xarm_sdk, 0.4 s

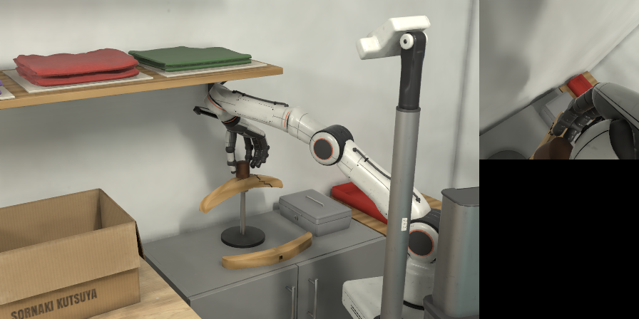R 704 354 281, -1 0 -100, 61 -79 -1, 63, tips 22 24 177, 29 108 178, 5 109 178, -18 109 173, -39 112 155. Base. Camera -1252 820 983, 92 -22 -32, -23 -97 -1
arm.set_servo_cartesian([704.4, 354.4, 281.1, -179.6, 0.5, 37.8])
arm.set_gripper_position(391)
arm.move_thumb(21.6, 24.3, 176.9)
arm.move_index(29.5, 107.8, 178.3)
arm.move_middle(5.3, 108.8, 178.4)
arm.move_ring(-17.6, 109.0, 172.8)
arm.move_little(-38.8, 111.9, 154.7)
base.move(0.0, 0.0, 0.0)

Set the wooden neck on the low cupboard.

arm.set_servo_cartesian([704.5, 355.6, 278.6, -179.5, 0.7, 37.9])
arm.set_gripper_position(390)
arm.move_thumb(22.1, 24.2, 176.9)
arm.move_ring(-17.6, 108.2, 172.8)
arm.move_little(-38.7, 111.9, 154.7)
